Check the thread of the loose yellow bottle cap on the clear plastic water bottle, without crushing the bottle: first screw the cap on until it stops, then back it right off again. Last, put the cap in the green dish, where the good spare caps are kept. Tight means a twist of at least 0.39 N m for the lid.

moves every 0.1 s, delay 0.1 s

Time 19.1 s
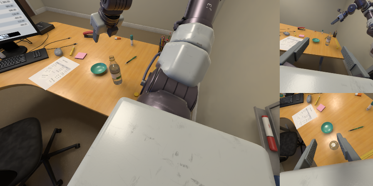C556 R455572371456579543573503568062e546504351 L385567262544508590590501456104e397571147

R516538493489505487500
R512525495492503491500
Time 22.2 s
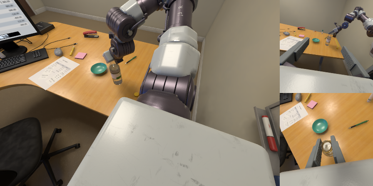C556 R455602376455570556578500563026e531519363 L385567262544507590590501456104e397571147

hold
hold
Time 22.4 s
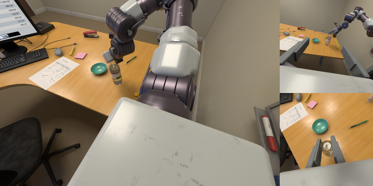C556 R455602376455570556578499563026e531519363 L385567262544507590590501456104e397571147

hold
hold
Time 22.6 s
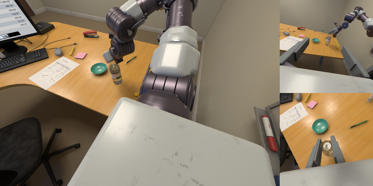C556 R455602376455570556578499563026e531519363 L385567262544507590590501456104e397571147

R500496499
R499491499
R495484498
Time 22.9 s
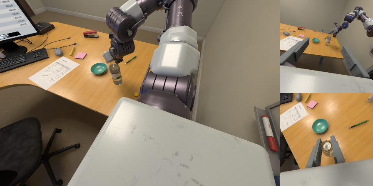C556 R455602376455570556578499563026e531518363 L385567262544508590590501456104e397571147

R490478497
R483475494
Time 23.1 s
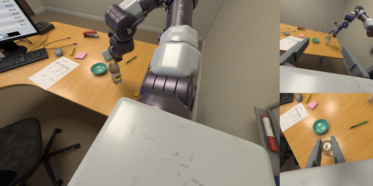C556 R454600376455570556578500563026e530516362 L385567262544508590590501456104e397571147

R476477493
R470484491
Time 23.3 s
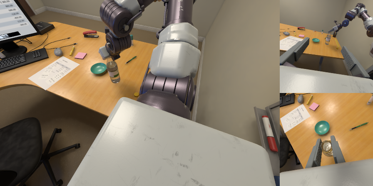C556 R450594375455570556578500563026e523507358 L385567262544508590590501456104e397571147

R466491491
R463495490
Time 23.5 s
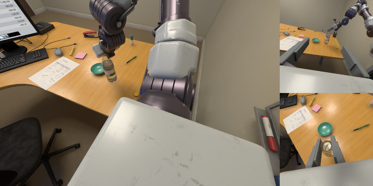C556 R446592374455570556578499563026e519504357 L385567262544508590590501456104e397571147

R462497489
R462499489500499501500e456500494
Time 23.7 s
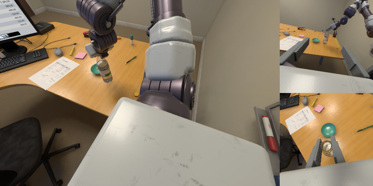C556 R439592372455570556578499563026e510500354 L385567262544508590590501456104e397571147

R463502489e461512501
R466506491e465520505
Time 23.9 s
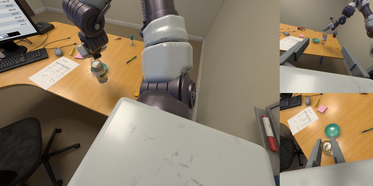C556 R431592370455570556578499563026e501498352 L385567262544507590590501456104e397571147

R470509492e467522505
R476511493e472519503
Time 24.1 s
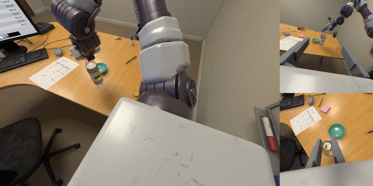C556 R424593369455570556577500563026e494502353 L385567262544507590590501456104e397571147

R482512494
R490512496
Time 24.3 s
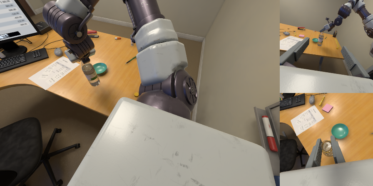C556 R419596367455570556577500563026e489506354 L385567262544508590590501456104e397571147

R496511497
R500510498
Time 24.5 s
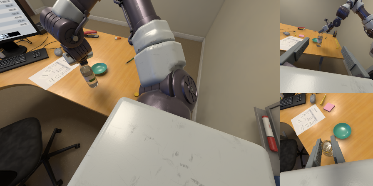C556 R416598367454569556577500563026e485507353 L386567262544508590590501456104e398571147

R501508499
hold
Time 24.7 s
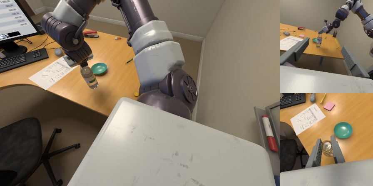C556 R416601366454569556577500563026e483509354 L385567262544507590590501456104e397571147

hold
hold
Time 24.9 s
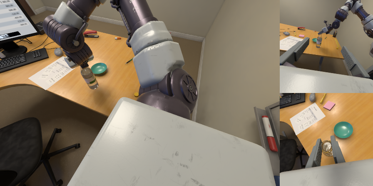C556 R415602366454569556577500563026e483509354 L385567262544507590590501456104e397571147

R501500499500500500536 L504502505500499500500
R502499499499500499500 L506506511499498500500
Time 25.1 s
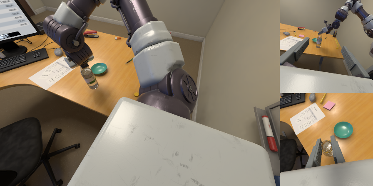C556 R415602367454569556577500563026e483509354 L385567262544507590590501456104e397571147

R504495496496500497500 L510512520498497501500
R507488493492500494500 L513516528497496501500
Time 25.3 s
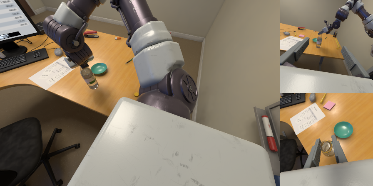C556 R415602366454570556577500564035e483509354 L386568264543508590590501457104e397572148

R513479488487500489500 L518521536497495501500
R520476483484497484500 L520524542497494501500
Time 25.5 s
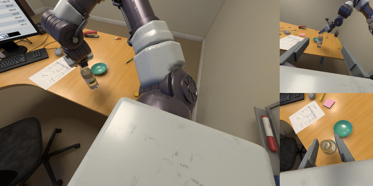C556 R417599365458575551577500563057e488506354 L389572271540510591592501460104e396575152

R533487480486488479500 L521528546496493501500
R545504480491478477482 L522529548496492500500
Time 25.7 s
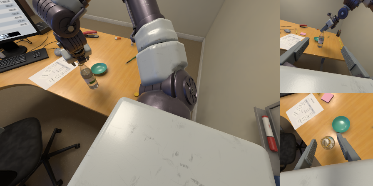C556 R420596362464582544577499564062e491504353 L392576277537512592593501462104e396577154

R553521483496471478500 L522529548497491500500
R556530485499467481500e529519517 L523529548497491501500
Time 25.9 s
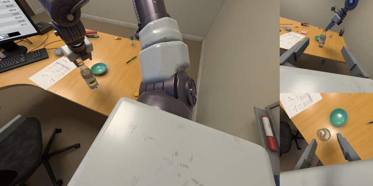C556 R427595359472590534567493574061e497503355 L395581286533514593594500467104e395580160

R557534485500465483500e530525519 L522528548497491501500
R557534485499465484500e530527518 L522529548497492501500
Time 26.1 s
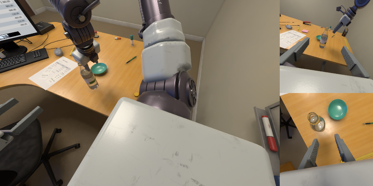C556 R438601356477593528548486586045e503505357 L400587296527516595596500472104e395585167

R556533485498465485500e530528515 L521528548498492500500
R556533485498464485500e532532515 L521529548498491500500
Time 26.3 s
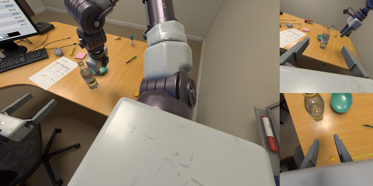C556 R448607353481595523525482595044e509511361 L404592305522518596597500477104e395589175

R555532485497464487500 L521528547498491500500
R554532486497464488500e534534510 L521528546499491501500
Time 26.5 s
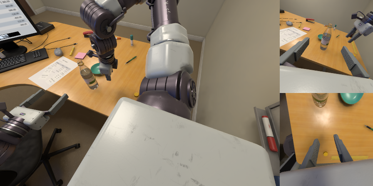C556 R459614350485597517500483598044e516517364 L408598314517519597598499482104e397594183

R548528487496468490500e531526506 L519524540499492501500
R542524488496472492500e525516501 L516521534499493501500
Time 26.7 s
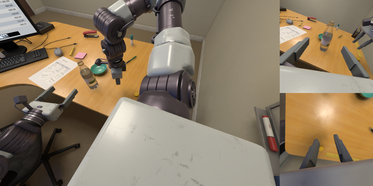C556 R472622347490599511470487594044e526526366 L412604326511520597599500489104e402601195

R537521488496475493500e516498497 L513518530500494500500
R537520489496476494500e505479491 L513518529500494500500
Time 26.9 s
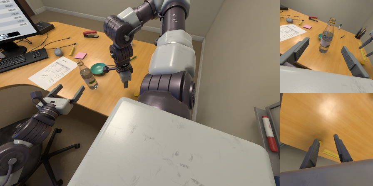C556 R477625346493599508457490590044e528528366 L414607331507521598600500493104e403602198

R536519491496477494500e501474492 L512516527500495500500
R529514493497482496500e501484494 L509512520500496501500
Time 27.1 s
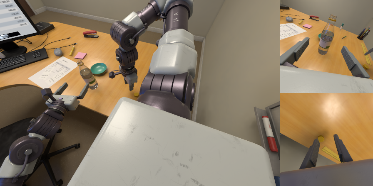C556 R484630344496600504442494581044e530525365 L417611337504521598600500496104e407606204

R520510494497487497500e502497498 L507509514500497500500
R510505496e503501500
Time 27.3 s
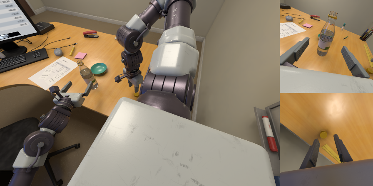C556 R490633343499600502432498573044e530521364 L419614341501521598600500499104e410607208

R504501498
R501499499500500500500 L500499499
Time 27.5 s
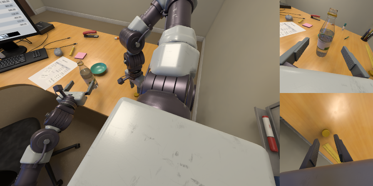C556 R492634342500600500428500569044e531521364 L420615343500521598600500500104e411608210

hold
L501499499
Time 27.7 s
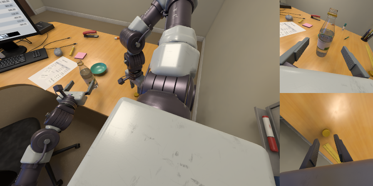C556 R492634342500600500428500569044e531521364 L419615343500521598600500500104e411608210

R501503499
R501508498
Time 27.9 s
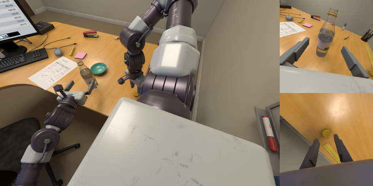C556 R493634342500600500428500569044e531521364 L420615343500521598600500500104e411608210

R501515498
R500522498
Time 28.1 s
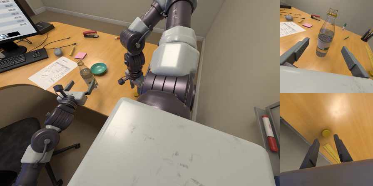C556 R493636342500600500428500569044e531524365 L420615343500521598600500500104e411608210

R500525499
R501523499
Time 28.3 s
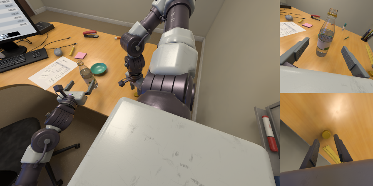C556 R492640342500600500428500569044e530527366 L420615343500521598600500500104e411608210

R501518499
R501514498500500500460
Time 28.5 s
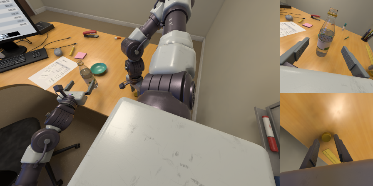C556 R493645342500600500428500569044e530533367 L420615343500521598600500500104e412608210

R501509498500500500460
R501503499501500500460
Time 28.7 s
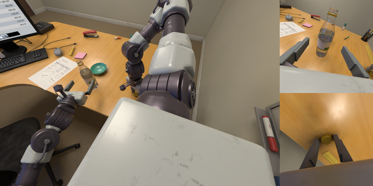C556 R493648341500600500428500569044e530536368 L420615343500521598600500500104e411608210

R500500499501500501462
hold
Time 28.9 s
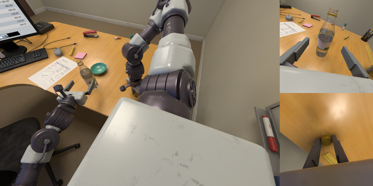C556 R493649341501600500428500569031e530537368 L420615343500521598600500500104e411608210

hold
hold
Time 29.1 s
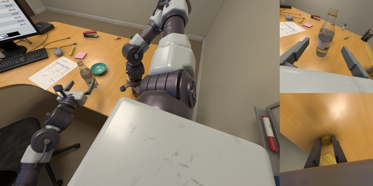C556 R493649341500600500428500569031e530537368 L420615343500521598600500500104e411608210

R501499499
hold
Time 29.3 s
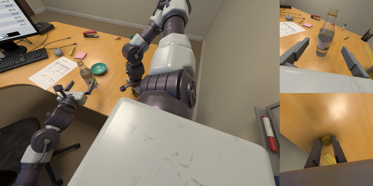C556 R493649341500600500428499569030e530537368 L420615343500521598600500500104e411608210

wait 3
R500499499
hold
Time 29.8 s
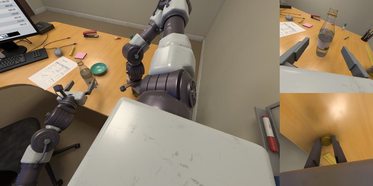C556 R493649341500600500428500569030e530537368 L420615343500521598600500500104e411608210

R500499499
hold
